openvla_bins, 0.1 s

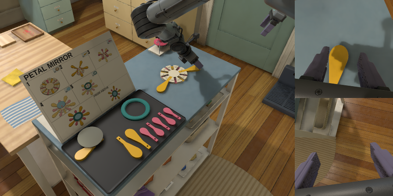R 638 -380 1339, -36 60 71, 30 -65 70, 94. L 255 -182 1262, 58 35 74, 42 65 -64, 54. Base. Camera 813, 0 -71 -71

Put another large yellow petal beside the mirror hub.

128 128 128 128 128 128 255 120 136 117 126 119 118 145 128 128 128
